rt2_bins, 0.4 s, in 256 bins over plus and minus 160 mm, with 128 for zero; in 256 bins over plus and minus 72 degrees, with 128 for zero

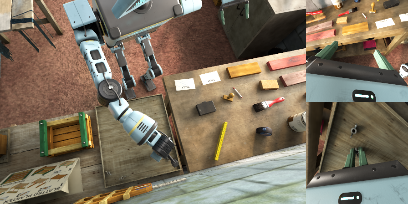R 697 -162 17, 0 0 -100, 48 -88 0, 12. L 254 520 183, 81 -11 -58, -39 -84 -39, 110. Base. Camera 730 -250 964, -28 17 -94, 44 90 3

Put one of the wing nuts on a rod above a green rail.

0 126 124 146 128 128 131 255 128 128 128 128 128 128 0 128 128 128
